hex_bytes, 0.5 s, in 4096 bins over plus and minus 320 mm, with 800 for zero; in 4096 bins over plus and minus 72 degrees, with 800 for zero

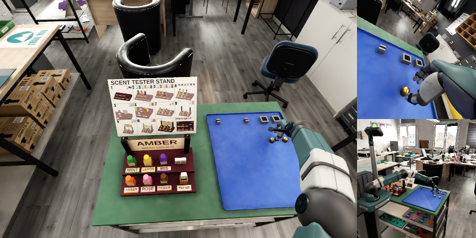R 490 714 442, 0 100 0, 48 0 88, 38, tips 15 20 124, 21 73 126, 4 74 125. Base. Head 87 53. Camera 776, 0 80 61, 100 0 0

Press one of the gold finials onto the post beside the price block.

80B7FB8C58018047FD9A8800800800800800800800800800800800800800800
